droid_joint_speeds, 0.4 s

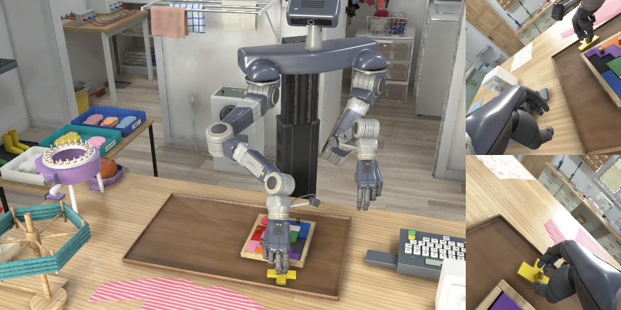R joints 40 78 -91 59 53 -56 50, 681 -319 41, 0 0 -100, 94 -34 0, 23, tips 15 27 124, 23 65 125, 6 65 125, -10 40 66, -22 40 59. L joints -51 48 35 90 -25 -91 -10, 540 -17 118, 0 0 -100, -96 29 0, 28, tips 14 -25 124, 24 -68 125, 7 -68 125, -10 -40 66, -22 -39 59. Torso joints 623. Base. Camera 1776 -676 999, -87 18 -46, 21 98 -3

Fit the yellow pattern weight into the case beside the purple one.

[0.00, -0.04, -0.01, -0.02, -0.04, 0.04, 0.01, 0.87, 0.000, 0.009, 0.000, 0.000, -0.015, 0.000, 0.000, -0.017, 0.000, 0.000, 0.000, 0.000, 0.000, 0.000, 0.000, 0.00, 0.00, 0.00, 0.00, 0.00, 0.00, 0.00, 0.71, 0.000, 0.000, 0.000, 0.000, 0.000, 0.000, 0.000, 0.000, 0.000, 0.000, 0.000, 0.000, 0.000, 0.000, 0.000, 0.000, 0.000, 0.000, 0.000]
